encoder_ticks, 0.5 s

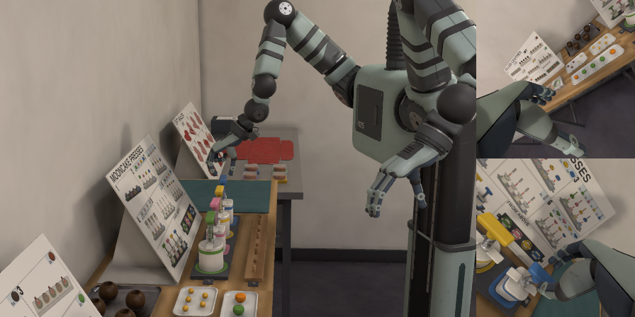R joints 141 16 21 130 38 21 20, 464 -222 151, 0 0 -100, 95 -33 0, 32, tips 13 17 105, 19 62 106, 5 62 105, -8 34 55. L joints 157 11 -82 126 -62 -16 -48, 307 471 273, 0 0 -100, -100 0 0, 81, tips 13 10 103, 18 -89 104, 3 -89 105, -11 -90 102. Torso joints 807. Base. Camera 805 1329 625, -23 -94 -26, -97 25 -2
3651,2234,2284,3525,2482,2287,2275,32,13,17,105,19,62,106,5,62,105,-8,34,55,3829,2169,1111,3477,1340,1867,1500,81,13,10,103,18,-89,104,3,-89,105,-11,-90,102,807,0,0,2048

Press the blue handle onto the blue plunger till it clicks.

3617,2228,2278,3519,2476,2317,2281,32,13,18,105,19,62,106,5,62,105,-8,34,55,3829,2169,1110,3478,1340,1867,1499,81,13,10,103,18,-89,104,3,-89,105,-11,-90,102,807,0,0,2048
